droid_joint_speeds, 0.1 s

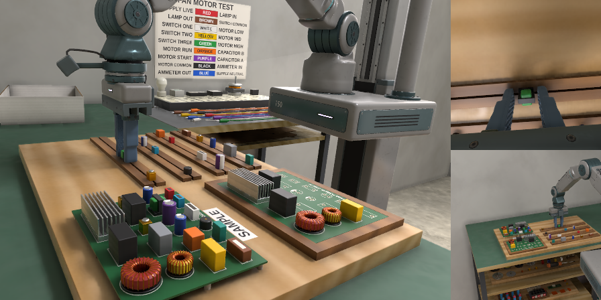R joints -17 58 0 71 -1 51 10, 668 192 42, 0 -1 -100, 14 -99 0, 29. Torso joints 537. Camera 784 785 216, -45 -86 -26, -89 45 6

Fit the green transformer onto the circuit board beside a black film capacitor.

[0.00, 0.02, 0.00, -0.03, 0.00, 0.02, 0.00, 1.00, 0.000]
